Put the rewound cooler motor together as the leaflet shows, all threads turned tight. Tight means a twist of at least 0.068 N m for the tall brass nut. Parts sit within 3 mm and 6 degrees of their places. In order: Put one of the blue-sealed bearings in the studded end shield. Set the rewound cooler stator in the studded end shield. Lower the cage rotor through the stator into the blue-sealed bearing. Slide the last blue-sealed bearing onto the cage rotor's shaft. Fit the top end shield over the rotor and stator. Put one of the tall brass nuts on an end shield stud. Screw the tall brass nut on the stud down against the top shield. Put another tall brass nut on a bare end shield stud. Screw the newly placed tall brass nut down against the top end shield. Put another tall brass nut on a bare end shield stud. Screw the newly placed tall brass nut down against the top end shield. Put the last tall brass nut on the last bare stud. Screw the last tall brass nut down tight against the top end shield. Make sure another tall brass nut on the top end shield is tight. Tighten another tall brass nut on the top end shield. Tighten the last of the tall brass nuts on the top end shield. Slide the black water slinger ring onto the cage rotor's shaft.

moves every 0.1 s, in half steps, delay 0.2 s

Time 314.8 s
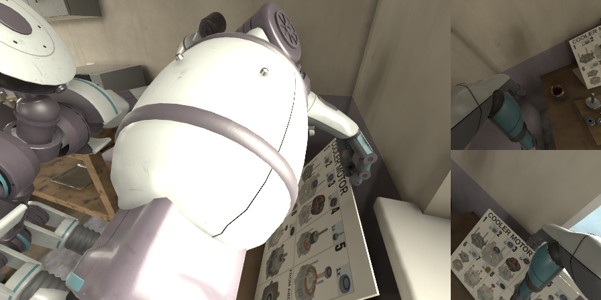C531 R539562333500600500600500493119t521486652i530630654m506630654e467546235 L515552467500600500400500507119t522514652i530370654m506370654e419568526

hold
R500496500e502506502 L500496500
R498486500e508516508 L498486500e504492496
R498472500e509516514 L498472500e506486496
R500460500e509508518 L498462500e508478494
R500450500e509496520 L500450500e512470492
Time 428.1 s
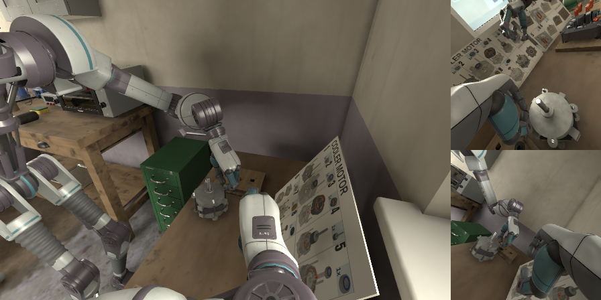C531 R510592325507582556510443582019t524531633i525586635m508554593e399575262 L494612384499600503445496584000t524455633i527431636m509444578e434583505

L502504498498598502500
L502504498500602502500
L500504498500604502500
L500504498500604502500
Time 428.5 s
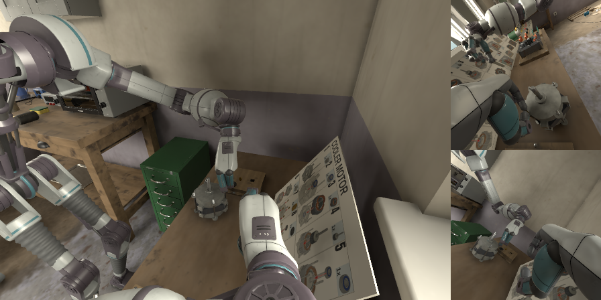C531 R510592325507582556510443582019t524531633i525586635m508554593e399575262 L494612384501600503501497600000t524455633i527431636m509444578e441576503

L500504500500580502500t500497498i501504498
L502504500500544502500t500501500i500501500
L502502502500494500500i500499500
L503502506500450500500t500501500
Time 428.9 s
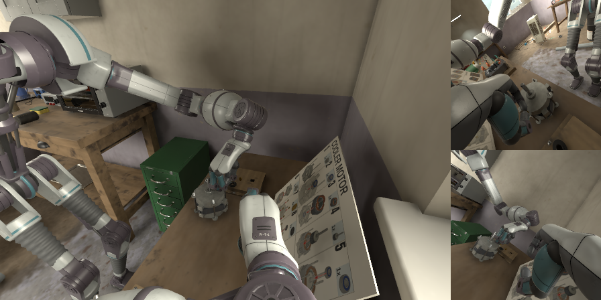C531 R510592325507582556510443582019t524531633i525586635m508554593e399575262 L494612383502600501563498577000t525455633i527431635m509444578e451574491

L503504508498418500500t500502500i500498500
L501502508496402501500t500502500i500498500
L501502508496398501500t500504500i499496500
L501500506496400499500t500502500i499496500
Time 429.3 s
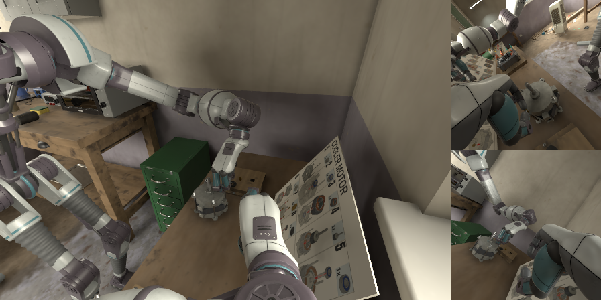C531 R510592325507582556510443582019t524531633i525586635m508554593e399575262 L495613383501600502534498594000t524457633i527429635m509444578e447575496

L499500504496404499500
L496500503496406499500m500501502
L496498503498406498500m500501507
L496498501498404498500t500498500i500501500m500501514
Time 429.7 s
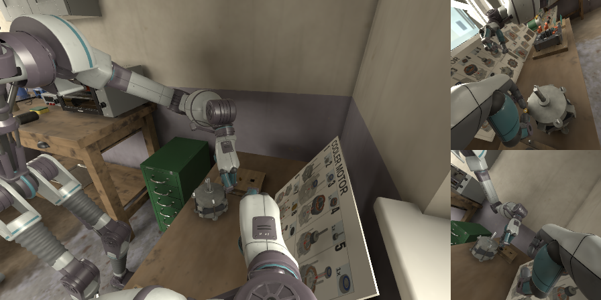C531 R510592325507582556510443582019t524531633i525586635m508554593e399575262 L495613385500600501466499594004t524459633i526424635m509444578e437577508

L496498501500398498500t500495500i501505500
L496500501500392498500
L498498498499412496500t500496500i501505500
L498498498502452498500t500497500i499500500
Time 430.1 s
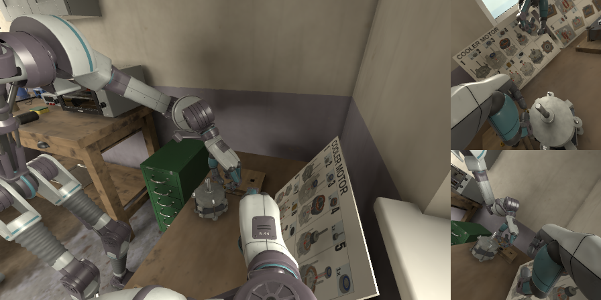C531 R510592325507582556510443582019t524531633i525586635m508554593e399575262 L494613385499600499414499551000t524456633i527427636m509446592e431586505

Lt500501500i500501500
L500500500502500500500t500499498i500503498m500500499
L502502500502522498500t500497498i501505498m500500496
L502502500502552500500
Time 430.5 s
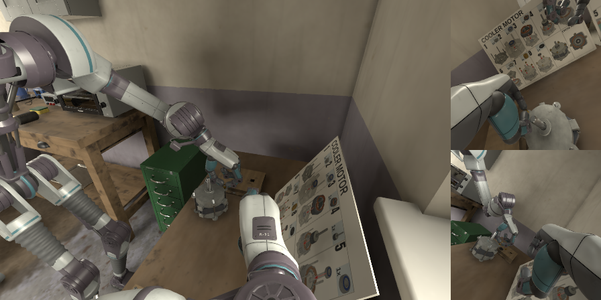C531 R510592325507582556510443582019t524531633i525586635m508554593e399575262 L494613385500600499403500523000t524454633i527429636m509446593e429595496

L502502500500576500500m500500496
L504502499498590502500t501496498m500500496
L504502499498596502500i501505498m500500496
L504502499498596502500t501495498m500500496
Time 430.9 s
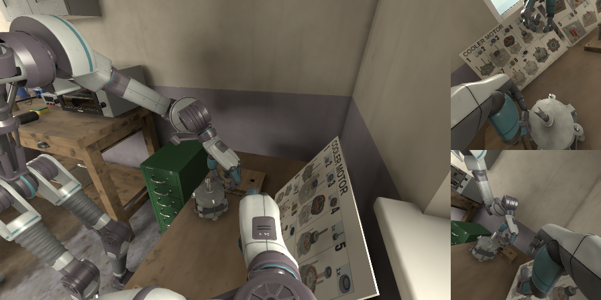C531 R510592325507582556510443582019t524531633i525586635m508554593e399575262 L494613385500600501414500552000t524454633i527430635m509446588e430589502

L504504499498592502500
L504504499498590502500t501494497i501506497m500499497
L504504499498592502500
L504504497498594502500t501493497i501507497m500499497
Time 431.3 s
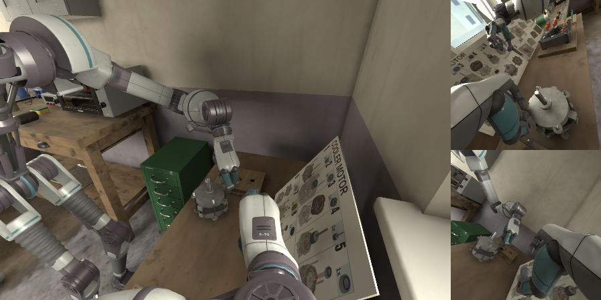C531 R510592325507582556510443582019t524531633i525586635m508554593e399575262 L495613384500600501472499596000t524454633i527430635m509446583e436577508

L502504498498600502500
L502504498500608502500
L502504498500596502500t501496498i501504498
L504504499502558502500t500500499i500501500m500500501
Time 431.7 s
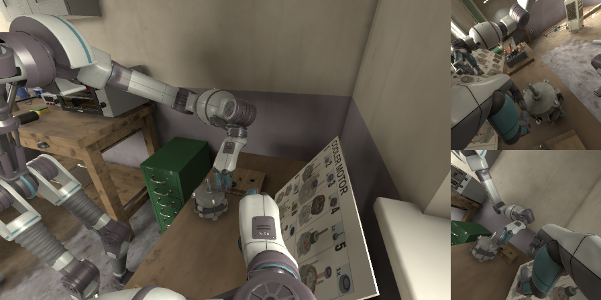C531 R510592325507582556510443582019t524531633i525586635m508554593e399575262 L495612383500600499539501592000t524454633i527429635m509444580e445574500

L504504501502506502500t500501500i500499500
L503504506502458502500t500502500
L501502508500424500500i500499500
L499502508500406500500t500502500i500499500
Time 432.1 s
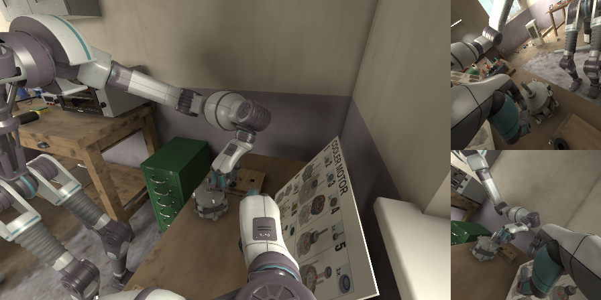C531 R510592325507582556510443582019t524531633i525586635m508554593e399575262 L495613383500600500566500575000t525454632i527429635m509444581e452573490

L499502506500400498500t500503500i500497500
L499500504498402498500
L499500504498408498500
L497500505498410498500m500501505
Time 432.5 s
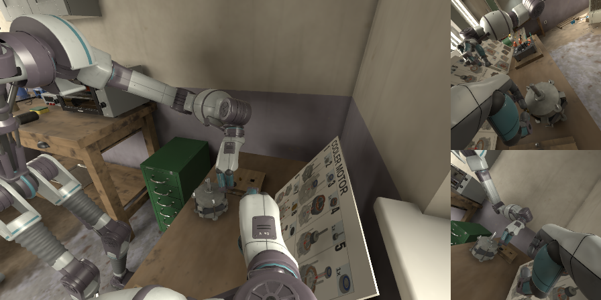C531 R510592325507582556510443582019t524531633i525586635m508554593e399575262 L495613384499600501504499600001t524457633i527426635m509444581e443575502

L496500503498410498500m500501508
L494500501497408496500i499500500m500501509
L496498501499404496500t500497500i500502500m500500507
L496498499500396498500t500495500i500504500
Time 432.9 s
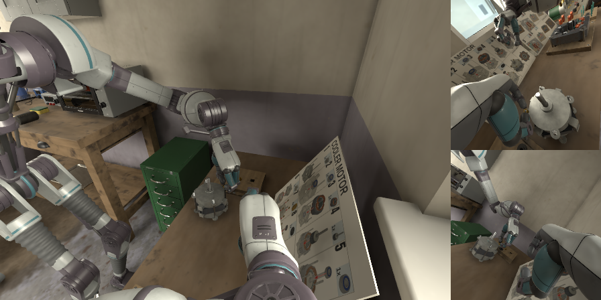C531 R510592325507582556510443582019t524531633i525586635m508554593e399575262 L495613385499600500444499583002t524458633i527425635m509446587e435578509

L496498501500398498500i501505500m500500502e495566428
L496498499502434498500t499497500i500505500
Lt500502500i499500500
L500500500502494498500t500499499i500502499m500500499
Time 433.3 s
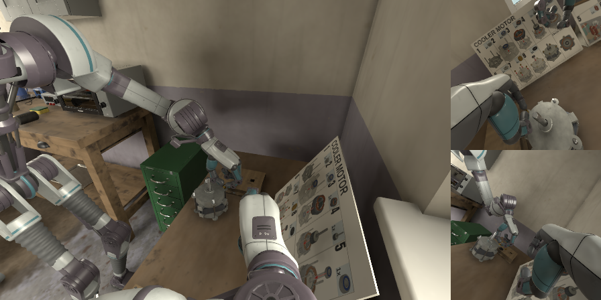C531 R510592325507582556510443582019t524531633i525586635m508554593e399575262 L494613385499600498404500529000t524454633i527429635m509446592e431590500

Lm500500497
Lt500497499i500503499m500500496
L500500500502508500500m500500496
L502502500502536500500t501497499i501504499m500500496
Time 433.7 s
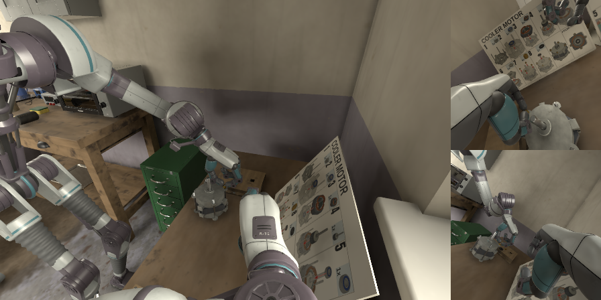C531 R510592325507582556510443582019t524531633i525586635m508554593e399575262 L494613385500600499403501523000t524454633i527430635m509446591e431592497

L502502500500566500500t501496498i501504498m500500496
L504502499498586502500t501495498i501505498m500500496
L504502499498594502500m500500497
L504502499498594502500t501494498m500499497
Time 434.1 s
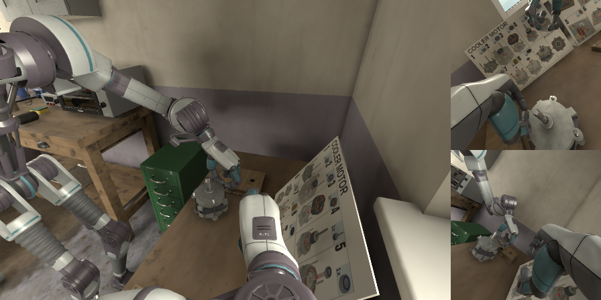C531 R510592325507582556510443582019t524531633i525586635m508554593e399575262 L494613385501600500415500552000t524454633i527430635m509446585e432588503

L504504499498592502500t501493497i501506497
L504504499498590502500i501507497m500499498
L504504499498592502500m500500498
L504504497498592502500
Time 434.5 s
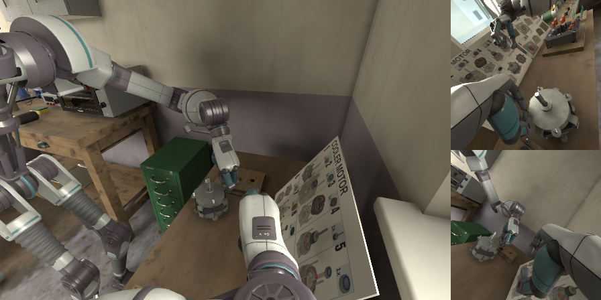C531 R510592325507582556510443582019t524531633i525586635m508554593e399575262 L495613384500600500464500593000t524454633i527430635m509445582e436576510

L504504497500594502500
L504504497500602502500t501492497m500500498
L504504497500608502500t501494497i501506497
L504504497500580502500t500497499i500503499m500499500
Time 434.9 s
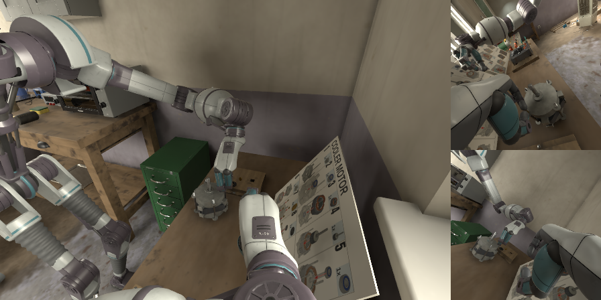C531 R510592325507582556510443582019t524531633i525586635m508554593e399575262 L495612384500600500529500596000t524454633i527430635m509445580e445573503

Lt500501500i500501500m500500501
L503504504502484502500i500499500
L503504506502444500500t500502500
L501502508502416500500t500502500i500498500
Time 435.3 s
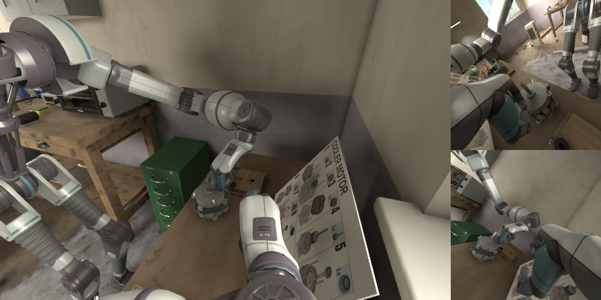C531 R510592325507582556510443582019t524531633i525586635m508554593e399575262 L495612383499600499567501575000t524454633i527430635m509444580e453572490

L501502508500402498500t500503500i500497500
L499502506498400498500t500503500i499497500
L499500504498406498500i499497500
L496498503498410498500m500500501
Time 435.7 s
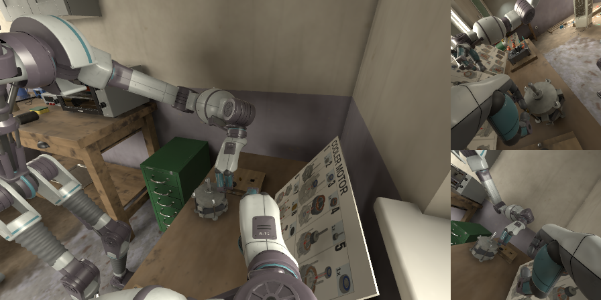C531 R510592325507582556510443582019t524531633i525586635m508554593e399575262 L495613384499600501523499597000t524456633i527427635m509445580e445573501

L498498502498412498500m500501506
L496500503498412498500i500501500m500502509
L496500503497412496500i500501500m500501509
L496498501499408496500t500496500i500503500m500500508
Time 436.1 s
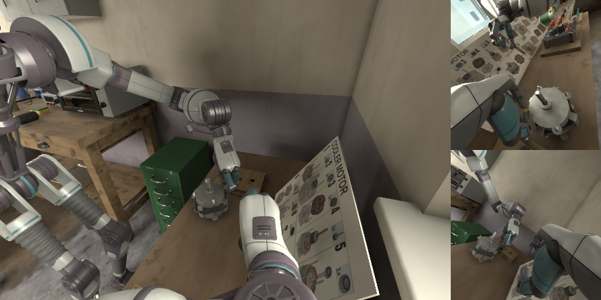C531 R510592325507582556510443582019t524531633i525586635m508554593e399575262 L495613385499600500453499588003t524458633i526424635m509446584e437575510

L496498501502398498500t500495500i500505500e490564443
L496498499502404498500
L498498498502438498500t500497500i500505500
Lt500501500i500505500
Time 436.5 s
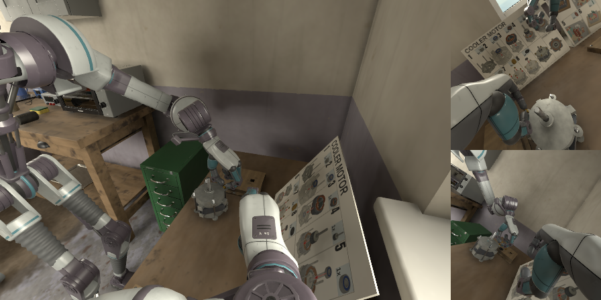C531 R510592325507582556510443582019t524531633i525586635m508554593e399575262 L494613385499600499408500540000t524455633i527428635m509446593e433585505

Lt500499499i500502499m500500499
L500502502502510498500t501497498i501502498m500500497
L500502500500540500500m500500496
L502502500500568500500t501495498i501504498m500500496
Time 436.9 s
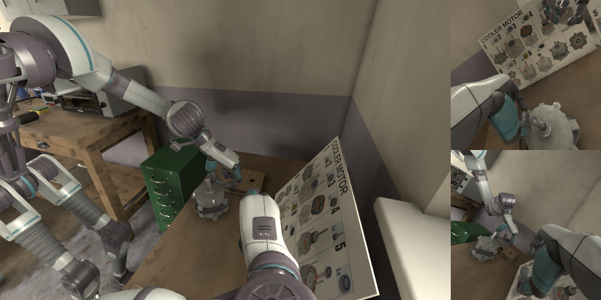C531 R510592325507582556510443582019t524531633i525586635m508554593e399575262 L494613385500600499403500523000t524455633i527430636m509446593e433590498

L504502499500584500500m500500496
L504502499498590500500t501495498m500500496
L504502499498592502500t501494498i501506498m500500496
L504502499498590502500t501494497m500500496
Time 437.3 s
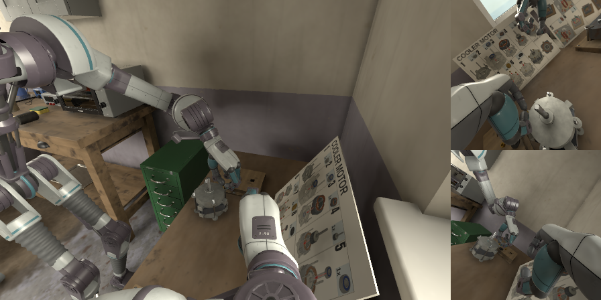C531 R510592325507582556510443582019t524531633i525586635m508554593e399575262 L494613385500600501420500559000t524454633i528430635m509446588e433583506

L506504499498588502500
L504504499498588502500t501493497i501507497m500499497
L504504499498588502500t501492496m500499497
L504504497500590502500
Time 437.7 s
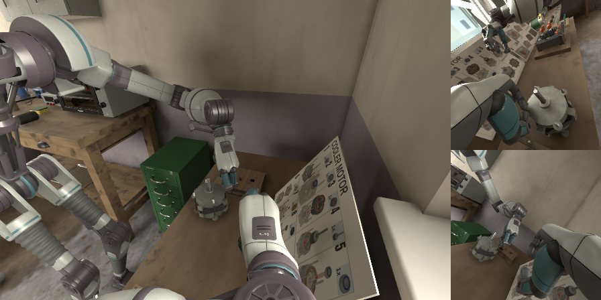C531 R510592325507582556510443582019t524531633i525586635m508554593e399575262 L495613384500600500478500598000t524454633i528430635m509446583e438573510

L504504497500598502500
L503504495500608502500m500499499
L504504497500588502500t500497498i500504498m500500499
L504504497502546502500t500501500i500501500m500500501
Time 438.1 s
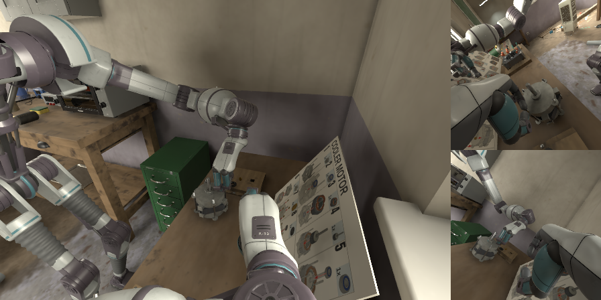C531 R510592325507582556510443582019t524531633i525586635m508554593e399575262 L494613383500600499543500590000t524454633i528430635m509445580e447571500

L504504501502494502500i500499500
L503504506502450502500t500502500m500500501
L501502508500420500500i500498500
L501502508500406500500t500502500i500498500e451498578
